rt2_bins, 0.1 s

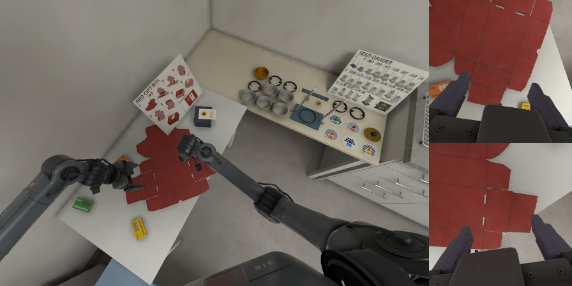R 480 16 210, 16 0 -99, 33 -94 6, 94. L 430 273 271, 4 -25 -97, -99 -16 0, 94. Base. Camera 213 -17 988, 35 -11 -93, -30 -95 0

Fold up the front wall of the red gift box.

0 126 149 139 122 117 152 0 128 128 128 128 128 128 0 128 128 128
